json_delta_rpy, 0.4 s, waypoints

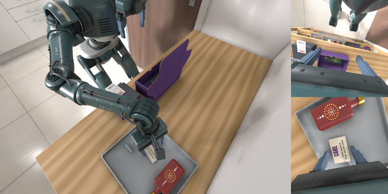R 646 -318 33, 20 -6 -98, -26 -96 0, 68. L 291 -30 230, 0 0 -100, 0 100 0, 110. Base. Camera 712 -426 545, -37 42 -83, 75 66 -1

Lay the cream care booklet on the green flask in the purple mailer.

{"right": {"position": {"x": 0.0, "y": 1.1, "z": -18.3}, "grip": 0.65}}
